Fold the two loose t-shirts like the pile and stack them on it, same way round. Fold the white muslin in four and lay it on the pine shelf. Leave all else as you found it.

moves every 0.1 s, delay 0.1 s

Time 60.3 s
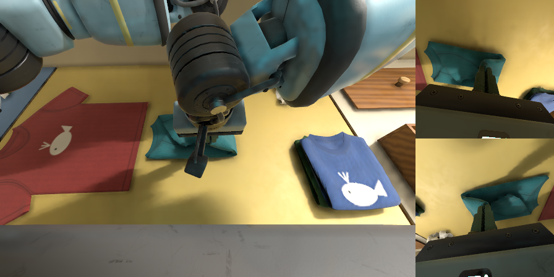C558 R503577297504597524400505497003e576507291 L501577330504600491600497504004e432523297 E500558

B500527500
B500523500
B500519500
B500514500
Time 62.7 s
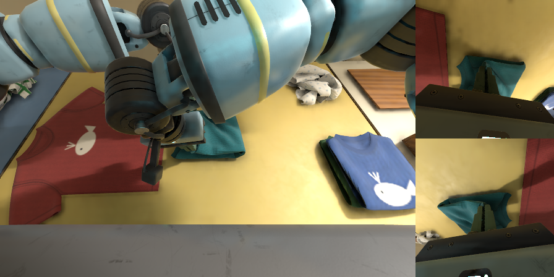C558 R490588296522595521403522499003e552513293 L489588328522597492597478504004e411533294 E500558

R496511500500501497500 L496511500500500497500
R497508500500500497510 L496509500500500498510
R497504499 L497505499
R497500499500500500518 L497501500500500500518
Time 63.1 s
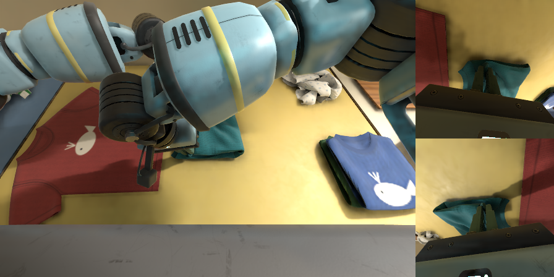C558 R488592296526594520404527499013e547516293 L487592328525596491597475504014e408535293 E500558

R496498500500500502500 L496497500
R494496500500500503514 L494496500500500502514
R492495500500500504500 L492495499500500504500
R491493500500499505511 L491494499500500505511
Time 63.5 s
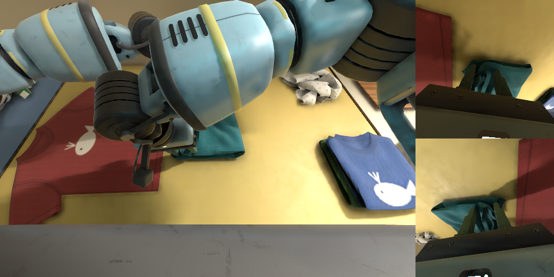C558 R486591296523595520403524499039e547515293 L485591328523597492597477504040e407535292 E500558

R491492500500499506500 L491492500500500506500
R491490500500499506500 L492490500500500506500
R494492500500500505500 L494491500500500506500
R497494500500500504500 L496494500500501504500
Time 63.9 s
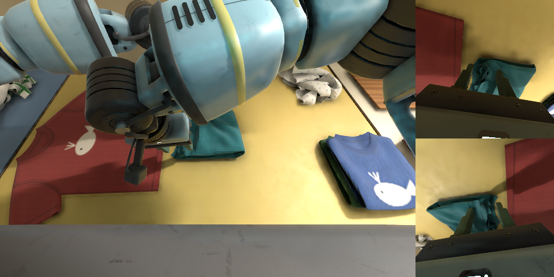C558 R482587296515597521401515498050e549515293 L481587328515598492599485504051e408531292 E500558

Re503495499 L499497500500501502500
hold
hold
hold
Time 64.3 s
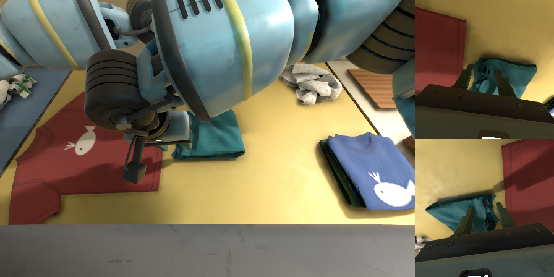C558 R482586296512597521401513498050e550513293 L481586328512599492599488504051e409529293 E500558

R499496497501500500503 L501501499499500500500
R499492495503500500504 L503502499498500500500
R500490494504499500500 L504502498497500500500
R500490495504503501500 L504502498
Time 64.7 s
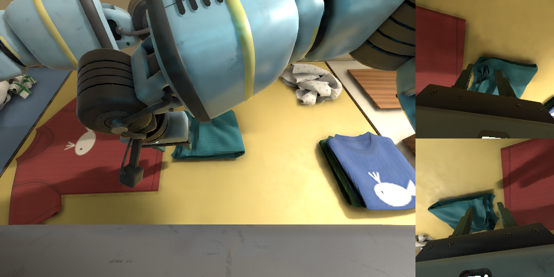C558 R482583294512596524401513498054e549511292 L482587328512599489599488504051e410530293 E500558

R500494497504519505500 L502502499499500500500
R500498499505535509500
R500500500505543511500 L500500500
R500500500505544512500e499495498
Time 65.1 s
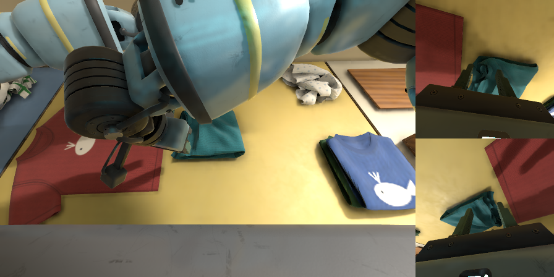C558 R482581294512596526406503533054e549509291 L482587327512599488599488504051e411530293 E500558

R500500500506545512500
R500500500506545512500
R500500500506545512500
R500500500506544512500e498494497
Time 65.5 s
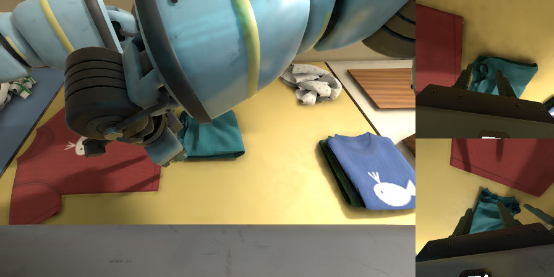C558 R482582294512596526455482588054e549507291 L482587327512599488599488504051e411530293 E500558

R500500500506544512500
R500500500505545512500
R500500500505545512500
R500500500506545512500e498492496
